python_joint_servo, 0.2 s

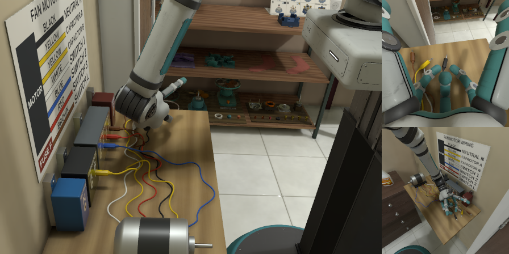R joints -19 68 87 127 -69 121, 551 -31 45, -11 -82 -56, -52 53 -67, 89, tips 0 -119 127, 112 -36 129, 11 15 147, 12 -17 93, -17 -6 146. Torso joints 863. Base. Camera 492 847 556, -4 -85 -53, -100 1 7
arm.servo_j([-0.325, 1.190, 1.527, 2.219, -1.200, 2.109])
arm.gripper.move(0.089)
arm.move_thumb(0.000, -0.119, 0.127)
arm.move_index(0.112, -0.036, 0.129)
arm.move_middle(0.011, 0.015, 0.147)
arm.move_ring(0.012, -0.017, 0.093)
arm.move_little(-0.017, -0.006, 0.146)
torso.move(0.863)
base.move(0.000, 0.000, 0.000)

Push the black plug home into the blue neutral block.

arm.servo_j([-0.318, 1.202, 1.511, 2.232, -1.208, 2.108])
